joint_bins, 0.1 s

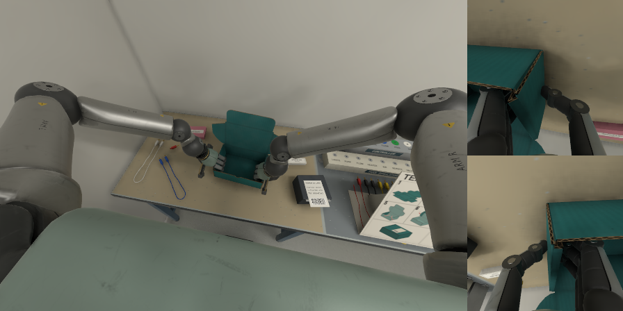R joints 93 15 -127 110 -53 -27 93, 480 -68 34, 31 2 -95, 4 100 3, 3, tips 0 -2 143, 23 20 145, 0 19 145, -23 18 146. L joints 87 47 -122 113 -39 -23 47, 499 176 34, 28 -21 -94, 18 97 -16, 9, tips 0 0 140, 23 -29 146, 0 -27 145, -23 -25 145. Torso joints 807. Base. Head 11 56. Camera 125 15 702, 55 11 -83, 19 -98 0

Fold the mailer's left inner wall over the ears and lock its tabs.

128 128 128 128 128 128 128 0 128 126 130 128 129 128 128 129 128 128 129 128 128 128 128 128 128 128 128 0 128 128 129 128 128 128 128 128 128 128 128 128 128 128 128 128 128 128
